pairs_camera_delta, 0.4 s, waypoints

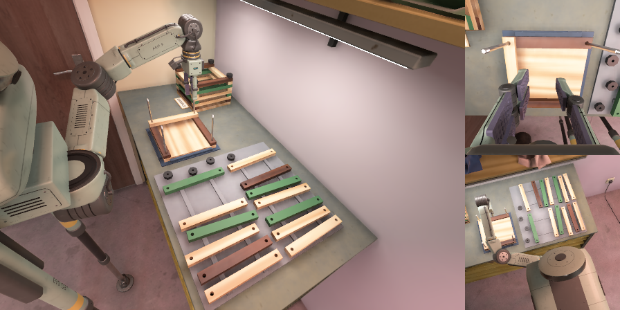R -169 -262 902, -10 72 69, 49 64 -59, 38. Base. Camera 674, 10 -72 -69

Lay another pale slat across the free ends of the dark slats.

position x=+129 y=+62 z=-46 rotation rx=+0.1 ry=-0.5 rz=-0.3 | base forward=+0 left=+0 turn_left=+0.0
